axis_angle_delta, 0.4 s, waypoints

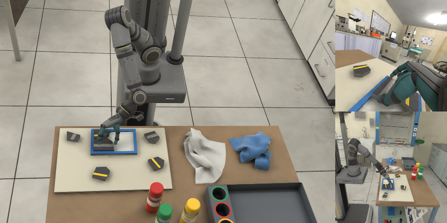R 470 -179 57, 56 -11 -82, 16 -96 24, 35, tips 12 7 105, 12 73 105, 5 36 61. Base. Camera 1385 -203 1302, -65 17 -75, 10 99 13

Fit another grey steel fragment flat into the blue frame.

position: 1.9 5.7 2.7; rotation: -0.12 0.63 0.77 32.9; gripper: 4.3; thumb: 0.0 -0.6 0.0; index: 0.0 0.4 0.0; middle: 0.0 0.0 0.1
base: 0.0 0.0 0.0
